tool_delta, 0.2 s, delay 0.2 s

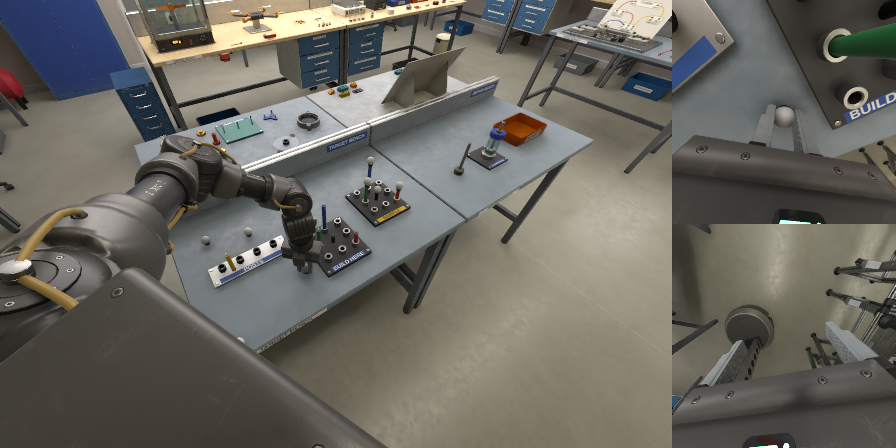R 603 404 -49, 0 100 0, 85 0 -52, 110. L -95 757 483, 0 100 0, 98 0 -19, 24. Base. Head 32 49. Camera 777, 0 75 66, 100 0 0

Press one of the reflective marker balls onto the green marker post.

L513506440500500496476 E500500
